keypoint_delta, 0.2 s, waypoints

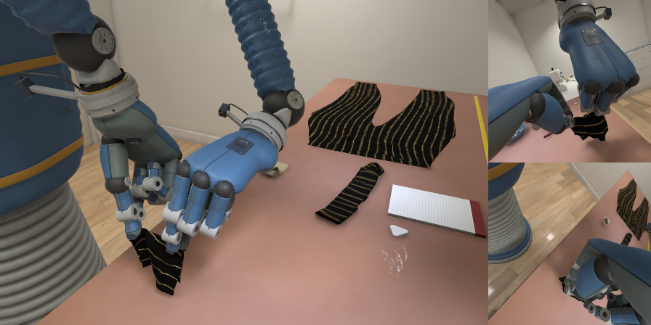R -194 393 517, 1 88 -48, 37 44 82, 0, tips 22 62 198, 31 79 199, 11 72 101, -18 69 90. L -105 396 479, -39 87 -29, 37 44 82, 0, tips 27 -72 197, 29 -94 199, 11 -72 101, -19 -69 90. Camera 521, 0 46 89, 100 0 0

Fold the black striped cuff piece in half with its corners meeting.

R500491501512516526512510528t506520494i502485495m500500500r500500500 L499490500515511531514517529t501489496i501511496m500500500r500500500
